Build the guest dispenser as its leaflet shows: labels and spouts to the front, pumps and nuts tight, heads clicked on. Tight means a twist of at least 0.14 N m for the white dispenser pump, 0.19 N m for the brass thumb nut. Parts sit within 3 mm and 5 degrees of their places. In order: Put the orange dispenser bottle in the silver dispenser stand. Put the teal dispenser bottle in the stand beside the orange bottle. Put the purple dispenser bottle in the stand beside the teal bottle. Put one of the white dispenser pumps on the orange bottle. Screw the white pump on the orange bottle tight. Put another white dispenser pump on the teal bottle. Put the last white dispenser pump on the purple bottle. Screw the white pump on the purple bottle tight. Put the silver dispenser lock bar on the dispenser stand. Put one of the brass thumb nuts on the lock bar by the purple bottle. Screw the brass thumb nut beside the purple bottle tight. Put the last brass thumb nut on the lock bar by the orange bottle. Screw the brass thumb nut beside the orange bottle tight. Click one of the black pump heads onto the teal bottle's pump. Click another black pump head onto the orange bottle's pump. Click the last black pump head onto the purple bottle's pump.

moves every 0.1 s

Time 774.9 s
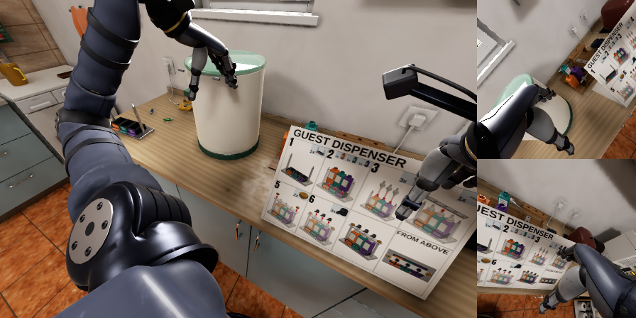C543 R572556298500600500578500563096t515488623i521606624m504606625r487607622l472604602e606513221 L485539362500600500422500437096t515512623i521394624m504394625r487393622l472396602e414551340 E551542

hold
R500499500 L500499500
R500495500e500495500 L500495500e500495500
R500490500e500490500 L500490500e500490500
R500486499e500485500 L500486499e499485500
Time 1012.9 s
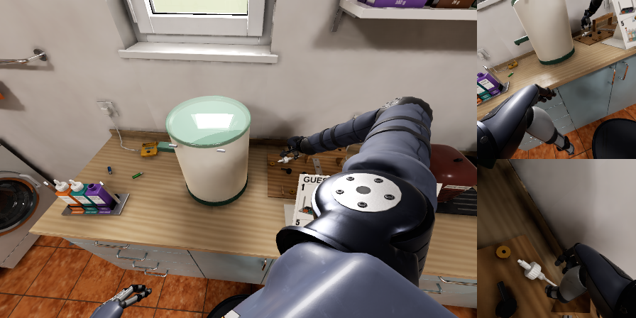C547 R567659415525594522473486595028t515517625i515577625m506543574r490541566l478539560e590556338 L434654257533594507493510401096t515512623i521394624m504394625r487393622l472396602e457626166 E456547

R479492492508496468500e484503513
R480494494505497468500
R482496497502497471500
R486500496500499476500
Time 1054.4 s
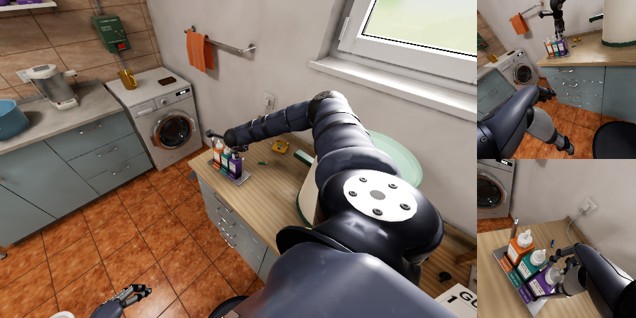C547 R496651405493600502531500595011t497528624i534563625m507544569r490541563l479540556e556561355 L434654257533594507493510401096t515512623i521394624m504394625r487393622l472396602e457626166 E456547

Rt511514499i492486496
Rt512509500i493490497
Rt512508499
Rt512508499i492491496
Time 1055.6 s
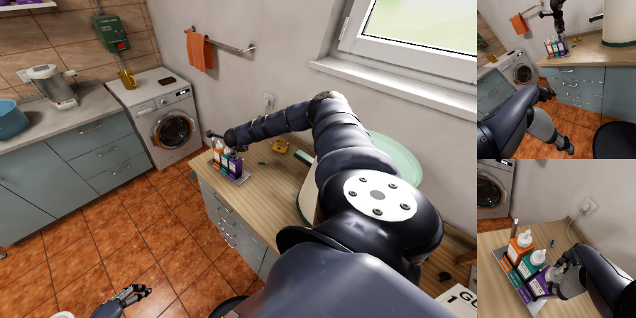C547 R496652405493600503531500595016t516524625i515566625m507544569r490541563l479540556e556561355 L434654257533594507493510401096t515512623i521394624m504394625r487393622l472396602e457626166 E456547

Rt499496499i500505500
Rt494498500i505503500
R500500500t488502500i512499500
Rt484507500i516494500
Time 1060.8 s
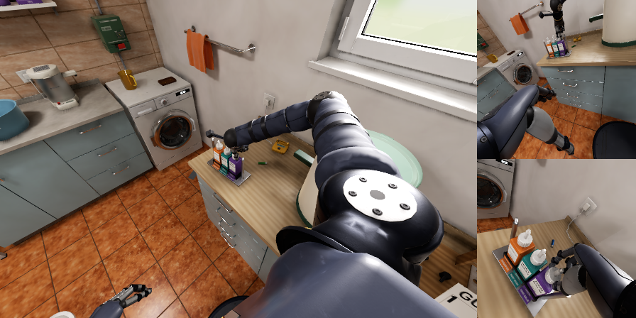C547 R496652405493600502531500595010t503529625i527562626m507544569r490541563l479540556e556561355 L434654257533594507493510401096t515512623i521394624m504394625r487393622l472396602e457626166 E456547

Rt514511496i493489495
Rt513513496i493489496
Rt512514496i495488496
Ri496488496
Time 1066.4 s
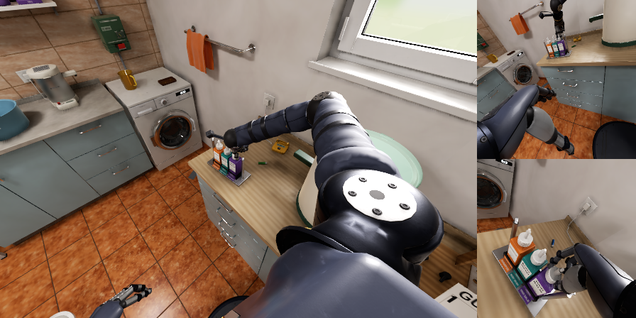C547 R496652405493600502531500595007t501531625i530560626m507544569r490541563l479540556e556561355 L434654257533594507493510401096t515512623i521394624m504394625r487393622l472396602e457626166 E456547

Rt512509498i492490496
Rt513510497i492490495
Rt514511496i492490495
Rt514513496i493489495
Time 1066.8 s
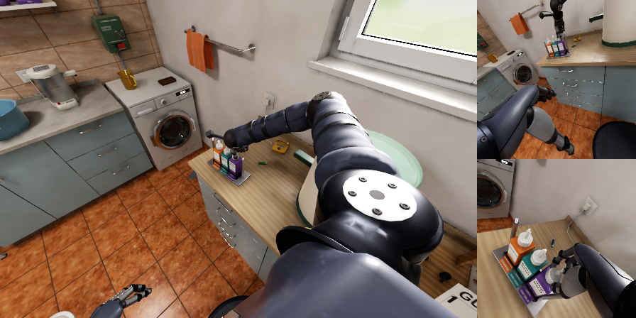C547 R496652405493600502531500595012t505526625i525563625m507544569r490541563l479540556e556561355 L434654257533594507493510401096t515512623i521394624m504394625r487393622l472396602e458626166 E456547

R500499499i494488496
Rt510516496i496487496
Rt503501499i496502500
Rt501498499i498504500
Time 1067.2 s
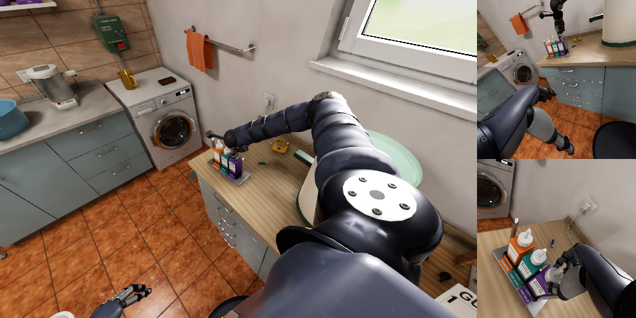C547 R496652405493600503531500595017t515523625i516566625m507544569r490541563l479540556e556561355 L434654257533594507493510401096t515512623i521394624m504394625r487393622l472396602e457626166 E456547

Rt500497499i499505500
Rt497498500i502503500
R500500500t491500500i509501500
Rt485504500i515496500
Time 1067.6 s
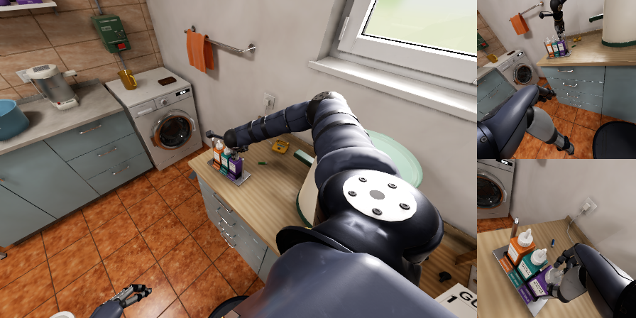C547 R496652405493600503531500595022t511521624i518571625m507544569r490541563l479540556e556561355 L434654257533594507493510401096t515512623i521394624m504394625r487393622l472396602e458626166 E456547

Rt484508500i515492500
Rt491509500i509491500
Rt500511500i500490499
Rt508514499i493487497
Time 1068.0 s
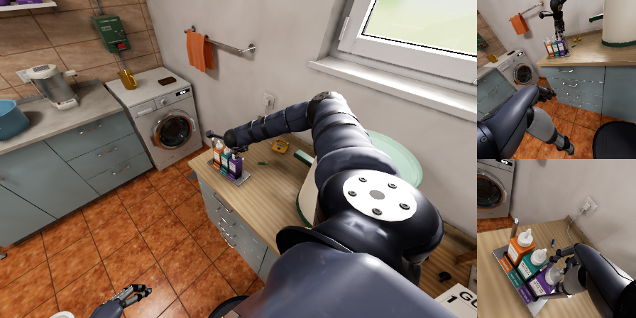C547 R496652405493600502531500595010t497528624i533562625m507544569r490541563l479540556e556561355 L434654257533594507493510401096t515512623i521394624m504394625r487393622l472396602e457626166 E456547

Rt511514499i492487496
Rt512508500i493490497
Rt512508499
Rt513508499i493490496
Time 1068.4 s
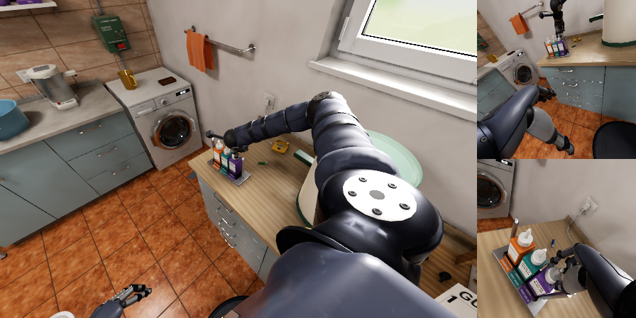C547 R496652405493600502531500595007t501530625i530561626m507544569r490541563l479540556e556561355 L434654257533594507493510401096t515512623i521394624m504394625r487393622l472396602e458626166 E456547

Rt513509498i492490496
Rt514510497i492490495
Rt514512496i493489495
Rt513514496i494488496
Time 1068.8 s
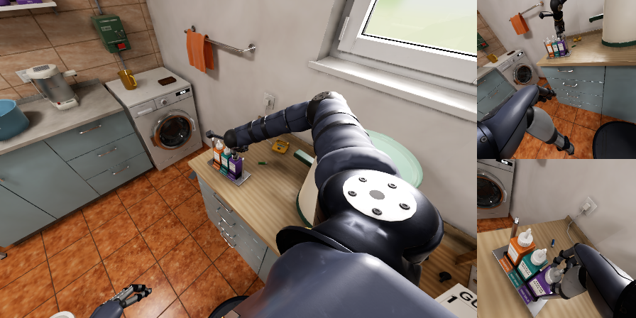C547 R496652405493600503531500595015t508525625i522564625m507544569r490541563l479540556e556561355 L434654257533594507493510401096t515512623i521394624m504394625r487393622l472396602e458626166 E456547

Rt511515496i495488496
hold
Rt502500499i497502500
Rt500497499i498505500
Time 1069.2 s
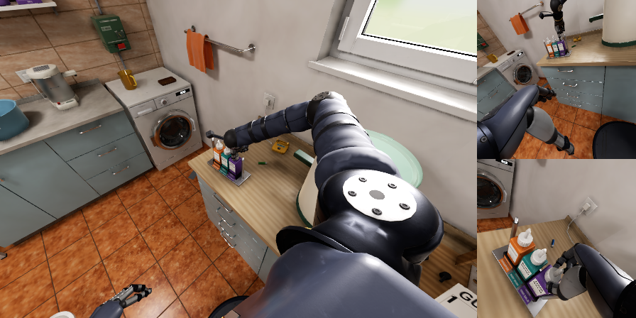C547 R496652405493600503531500595017t516523625i516566625m507544569r490541563l479540556e556561355 L434654257533594507493510401096t515512623i521394624m504394625r487393622l472396602e457626166 E456547

Rt498497499i500505500
Rt493499500i506502500
R500500500t487502500i513498500
Rt484507500i516493500
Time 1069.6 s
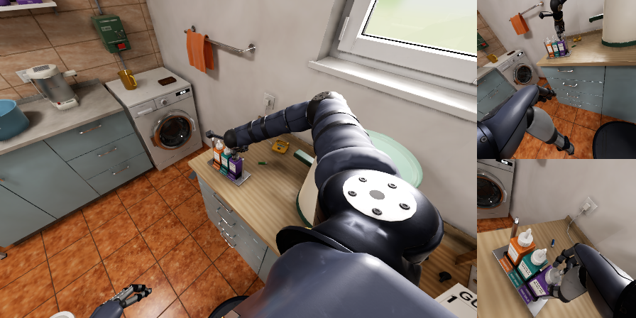C547 R496652405493600503531500595021t508521624i522570626m507544569r490541563l479540556e556561355 L434654257533594507493510401096t515512623i521394624m504394625r487393622l472396602e458626166 E456547

Rt488509500i512492500
Rt496510500i503491499
Rt505512500i495488498
Rt510514499i492486496
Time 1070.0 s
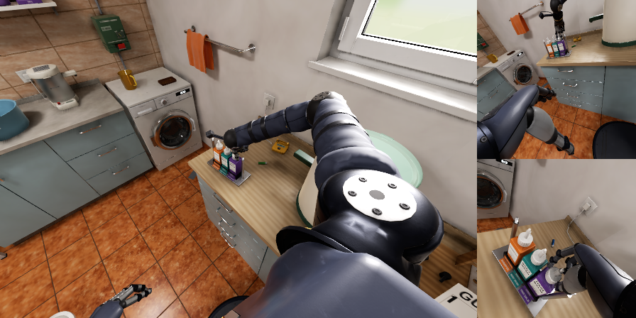C547 R496652405493600502531500595006t498531624i531560625m507544569r490541563l479540556e556561355 L434654257533594507493510401096t515512623i521394624m504394625r487393622l472396602e458626166 E456547

Rt512509500i493490497
Rt512508499
Rt513508499i494490496
Rt513510498i493490496
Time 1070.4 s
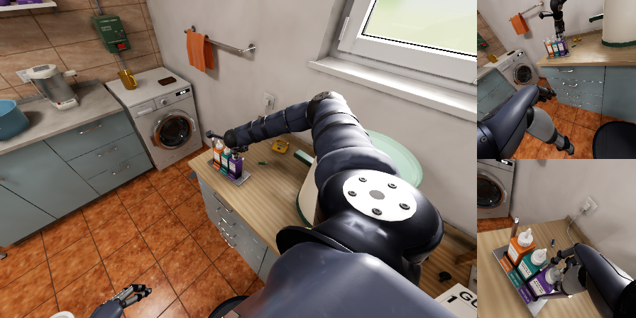C547 R496652405493600502531500595009t502529625i529561626m507544569r490541563l479540556e556561355 L434654257533594507493510401096t515512623i521394624m504394625r487393622l472396602e457626166 E456547

Rt513511497i492490495
Rt513512496i492490495
Rt513513496i493489495
Rt512515496i495488496
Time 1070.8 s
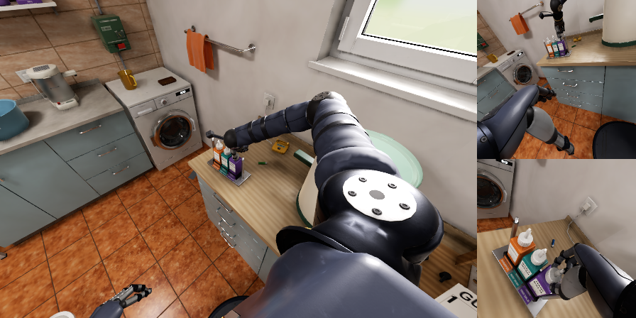C547 R496652405493600503531500595015t509525625i520565625m507544569r490541563l479540556e556561355 L434654257533594507493510401096t515512623i521394624m504394625r487393622l472396602e458626166 E456547

Rt510516496
Rt503501499i497501500
Rt501498499i498504500
Rt501497499i499505500
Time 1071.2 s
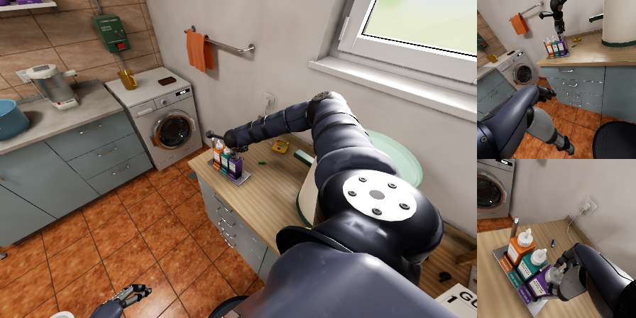C547 R496652405493600503531500595018t515523625i515567625m507544569r490541563l479540556e556561355 L434654257533594507493510401096t515512623i521394624m504394625r487393622l472396602e457626166 E456547

Rt497498500i504503500
R500500500t490500500i511500500
Rt484505500i515495500
Rt484508500i514492500
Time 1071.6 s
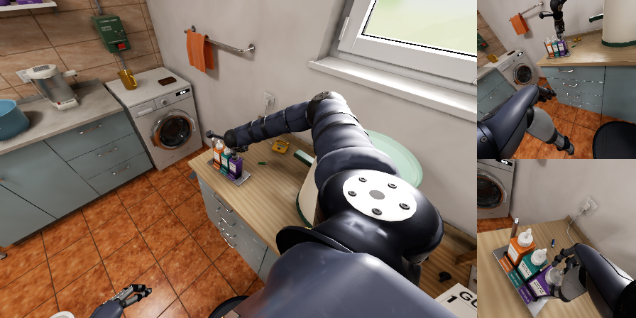C547 R496652405493600503531500595020t505522624i526569625m507544569r490541563l479540556e556561355 L434654257533594507493510401096t515512623i521394624m504394625r487393622l472396602e458626166 E456547

Rt492509500i507491500
Rt502511500i498489499
Rt510514499i493487497
Rt511513499i492487496
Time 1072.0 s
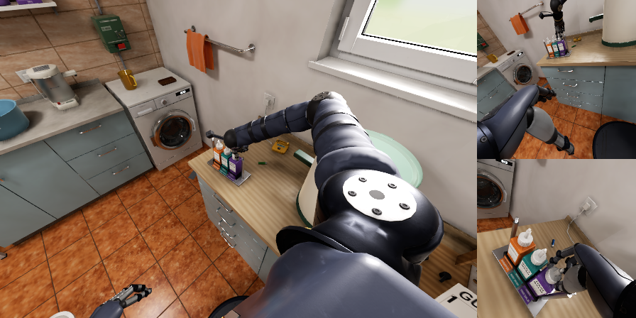C547 R496652405493600502531500595006t498531624i531559625m507544569r490541563l479540556e556561355 L434654257533594507493510401096t515512623i521394624m504394625r487393622l472396602e458626166 E456547

Rt512508500i493490497
Rt512507499i493490496
Rt513508499i493490496
Rt513510497i493490495
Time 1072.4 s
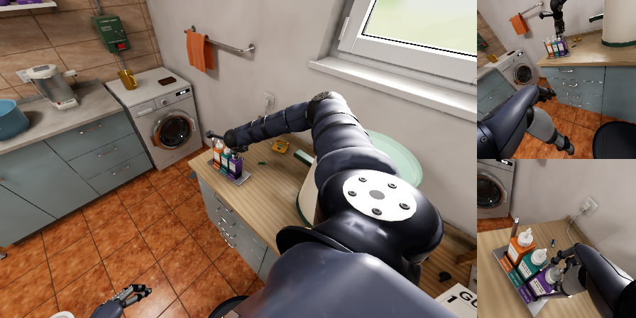C547 R496652405493600502531500595008t501529625i528561626m507544569r490541563l479540556e556561355 L434654257533594507493510401096t515512623i521394624m504394625r487393622l472396602e457626166 E456547

Rt514511497i493490495
Rt514512496i493489495
Rt512514496i493488496
Rt511515496
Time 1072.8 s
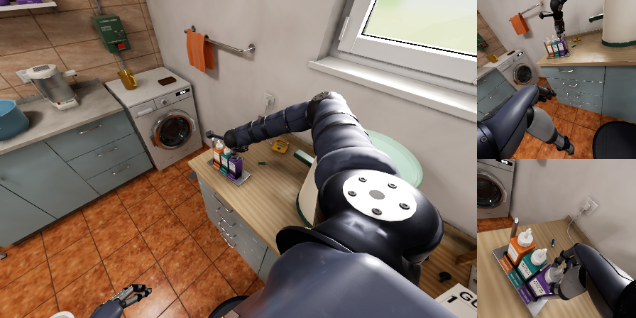C547 R496653405493600503531500595015t511524625i519565625m507544569r490541563l479540556e556561355 L434654257533594507493510401096t515512623i521394624m504394625r487393622l472396602e458626166 E456547

hold
Rt502499499i498503500
Rt500496499i499506500
Rt498497499i501505500
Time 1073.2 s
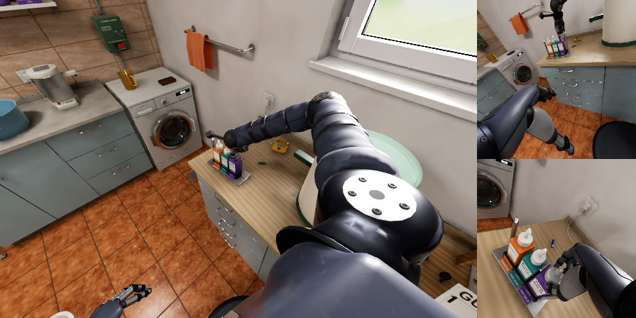C547 R496653405493600503531500595019t516522624i515568625m507544569r490541563l479540556e556562355 L434654257533594507493510401096t515512623i521394624m504394625r487393622l472396602e457626166 E456547

Rt491499500i507502500
R500500500t485503500i513497500
Rt483508500i515493500
Rt489509500i511491500
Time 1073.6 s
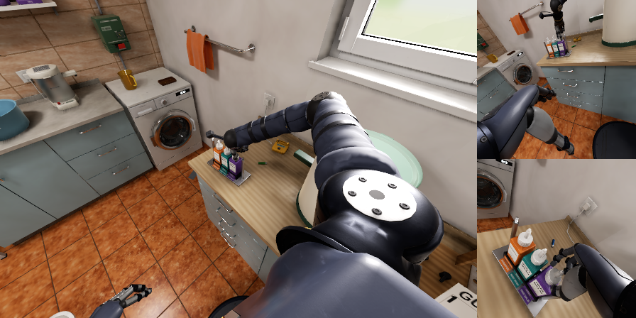C547 R496652405493600503531500595017t501524624i529568626m507544569r490541563l479540556e556561355 L434654257533594507493510401096t515512623i521394624m504394625r487393622l472396602e458626166 E456547

Rt498510500i502490499
Rt508513499i495488497
Rt511514499i492486496
Rt512509500i493490497
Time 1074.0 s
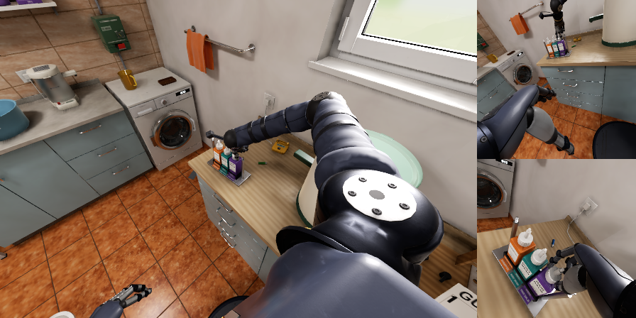C547 R496653405493600502531500595005t499532624i531560625m507544569r490541563l479540556e556562355 L434654257533594507493510401096t515512623i521394624m504394625r487393622l472396602e458626166 E456547

Rt512508500
Rt513508499i493491496
Rt513509498i492490496
Rt514510497i492490495
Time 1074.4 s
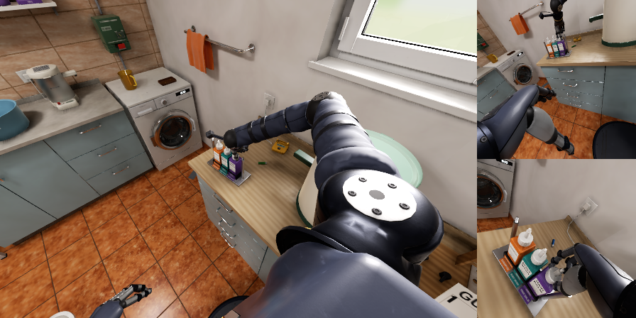C547 R496653405493600502531500595009t501529624i527562626m507544569r490541563l479540556e556562355 L434654257533594507493510401096t515512623i521394624m504394625r487393622l472396602e457626166 E456547

Rt515511497i492490496
Rt516512497i493489496
Ri494488496
Rt515514497
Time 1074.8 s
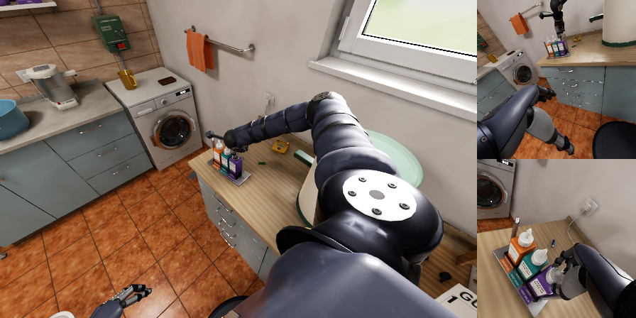C547 R496653405493600503530500595014t505526624i520565626m506544569r490541563l479540556e556562355 L434654257533594507493510401096t515512623i521394624m504394625r487393622l472396602e458626166 E456547

Rt510512497i498489496
Rt509504499i498497499
Rt509496500i498505500
R501499499499501499500t508495500i497506500
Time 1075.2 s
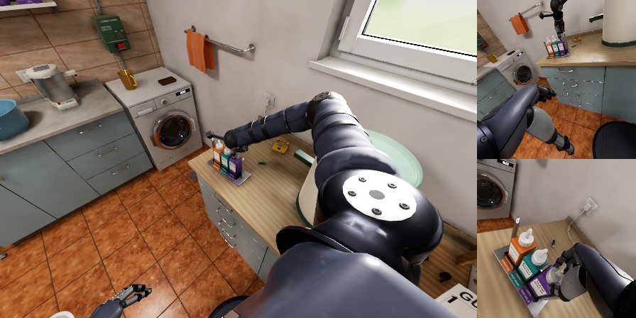C547 R496653405493600503530499595018t512523624i516568626m506544569r490541563l479540556e556562355 L434654257533594507493510401096t515512623i521394624m504394625r487393622l472396602e458626166 E456547

Rt504497500
hold
R499500500
hold
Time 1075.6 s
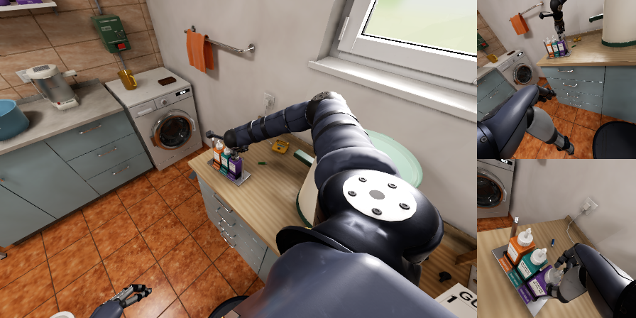C547 R496653405494600502531500595023t515520624i515572625m507544569r490541563l479540556e555561355 L434654257533594507493510401096t515512623i521394624m504394625r487393622l472396602e458626166 E456547

Rm500500501
Rt500501500i501501500m500500502r500500502l500500502
Rr500499503
R500498500i500501500m500500502r500500502
R500490500m500499504r500500502l500499501
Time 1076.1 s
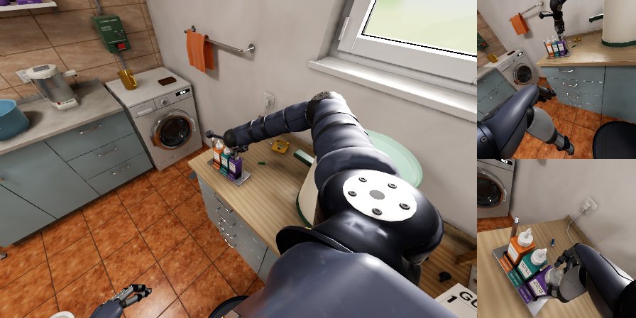C547 R496652405494600502531500595023t515521624i515573625m507544571r490540565l478540558e555561355 L434654257533594507493510401096t515512623i521394624m504394625r487393622l472396602e457626166 E456547

R500480500
R500474500e507486500
R500475500l501500501
R500485500
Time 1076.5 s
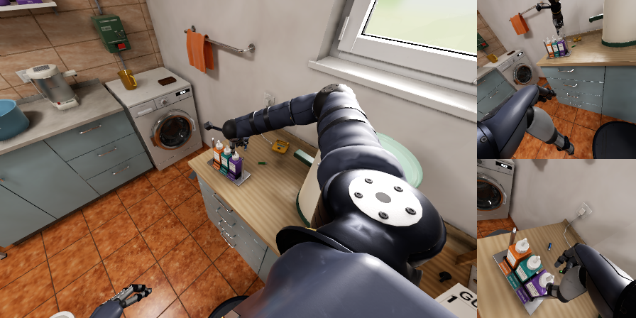C547 R496642405494600502531500595022t515521624i515573625m507543574r490540566l479539559e558557355 L434654257533594507493510401096t515512623i521394624m504394625r487393622l472396602e457626166 E456547

R500495500
hold
hold
hold
Rt499496501i501505501m499501504
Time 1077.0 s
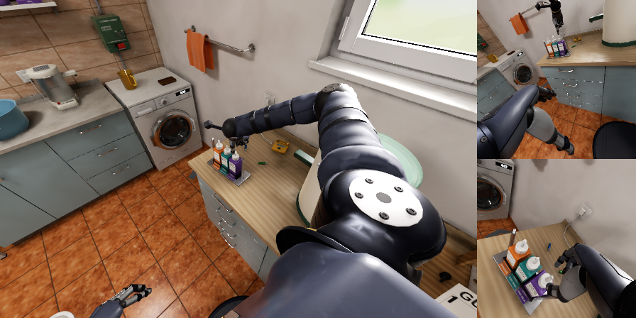C547 R496641405494600502531500595022t515521624i515573625m507543574r490540566l479539560e559556355 L434654257533594507493510401096t515512623i521394624m504394625r487393622l472396602e457626166 E456547

Rt500487502i501516501m499504521
Rt500475501i506526500m497532545
Rt500473498i505525498m500556544
Ri506515498m500551525
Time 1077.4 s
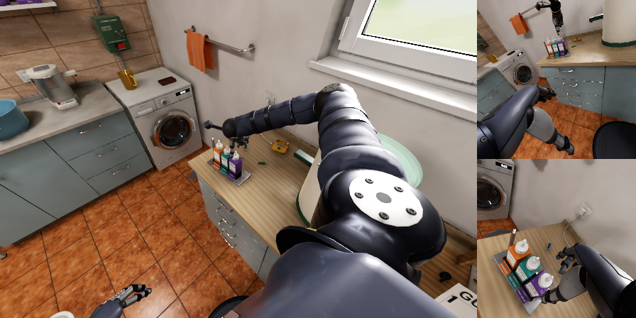C547 R496641405494600502531500595060t515502626i519595627m504559612r490540566l479539560e559556355 L434654257533594507493510401096t515512623i521394624m504394625r487393622l472396602e457626166 E456547

Rt500491498i504507499m503531506
Rt500496499m502514499
hold
R500502500t500505501i500495500m500495499
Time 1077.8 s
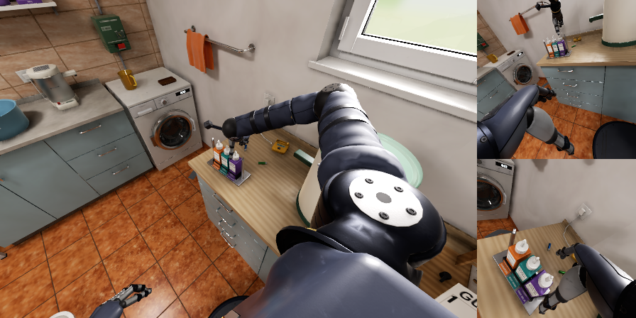C547 R496641405494600502531500595096t515488623i523604625m507605625r490540566l479539560e559556355 L434654257533594507493510401096t515512623i521394624m504394625r487393622l472396602e457626166 E456547

R501509499500499498500t500512501i500488500m500488500
R501516498499498496500t500513501i500490500m500487500
R501520498499498496500t500512500i500493498m500487500
R501519499499498496500t500512500i500491499m500488500
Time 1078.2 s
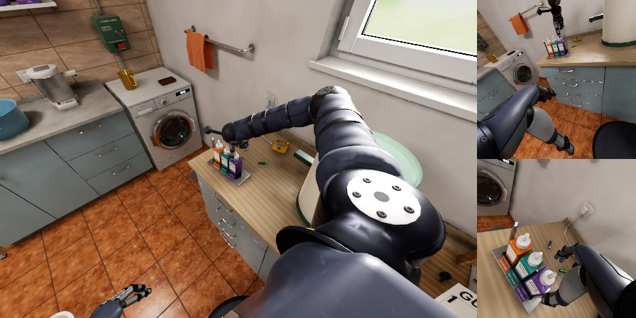C547 R496647404498600501529500596074t515502624i523592625m506590625r490540566l479539560e556559355 L434654257533594507493510401096t515512623i521394624m504394625r487393622l472396602e457626166 E456547

R501512499t500512500i500488500m500488500
Rt500512500i501487500m500490500
Rt500503500i500498500m500499500r500500499l500500499
Rt500507499i500497500m500497499r500500497l500500498
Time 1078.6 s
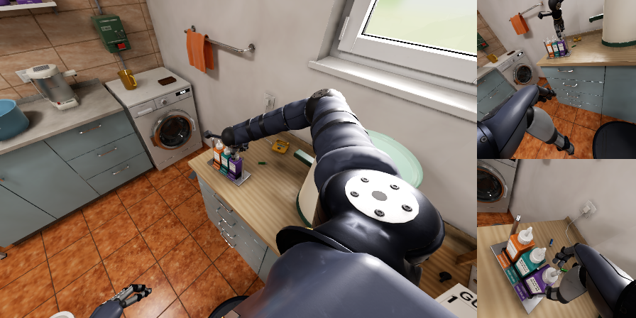C547 R497650404500600500528500596048t515515624i524579625m506578625r490540566l479539560e555560355 L434654257533594507493510401096t515512623i521394624m504394625r487393622l472396602e457626166 E456547

Rt500503500i500497500m500498500r500499500l500499500
Ri500497500r500500501
Ri500498500l500500501
Rt500504500i500498500m500498500r500501500
Rt500499500i500499500m500499500
